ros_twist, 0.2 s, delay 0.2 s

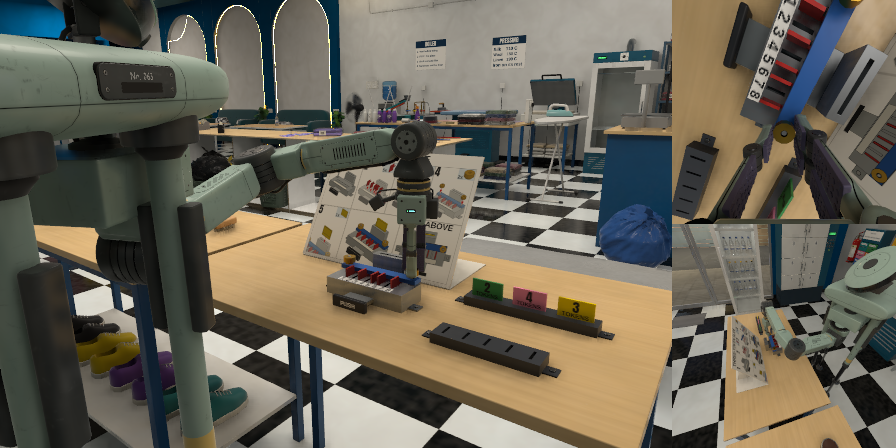R 497 -405 76, 0 0 -100, 100 -1 0, 25. Base. Camera -450 -497 415, 94 24 -26, 25 -97 -3

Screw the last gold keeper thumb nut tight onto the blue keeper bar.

twist: {linear: {x: 0.000, y: 0.000, z: 0.000}, angular: {x: 0.00, y: 0.00, z: 0.00}}
gripper: {position: 0.040}
cmd_vel: {linear: {x: 0.000, y: 0.000}, angular: {z: 0.00}}
